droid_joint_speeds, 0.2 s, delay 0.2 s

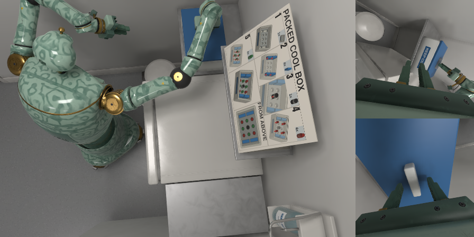R joints 138 54 -103 57 -119 122 -66, 621 -481 178, 19 9 -98, -46 89 -1, 60. L joints 132 10 -82 114 -129 78 133, 465 -135 196, 49 -57 -66, 42 -50 75, 20. Torso joints 157. Base. Camera -51 -613 1277, 19 8 -98, 38 -93 0

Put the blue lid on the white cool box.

[0.23, 0.26, 0.03, 0.55, -0.09, 0.16, 0.34, 0.46, 0.00, -0.01, 0.00, -0.01, 0.00, 0.00, 0.00, 0.82, 0.000, 0.000, 0.000, 0.00]
